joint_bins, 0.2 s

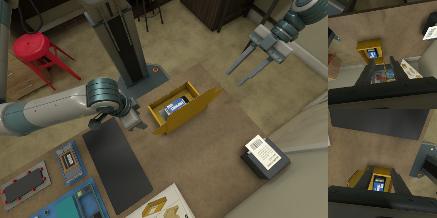R joints 58 43 -71 117 68 -88 -21, 521 -165 138, 3 14 -99, -100 1 -3, 55. L joints 67 55 -75 96 110 -63 -60, 607 216 216, 0 -65 -76, 100 -1 0, 50. Torso joints 804. Base. Camera 737 -153 718, -33 15 -93, 55 83 -6

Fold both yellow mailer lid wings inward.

121 140 146 108 163 154 90 101 125 122 126 125 124 131 131 99 128 128 128 128
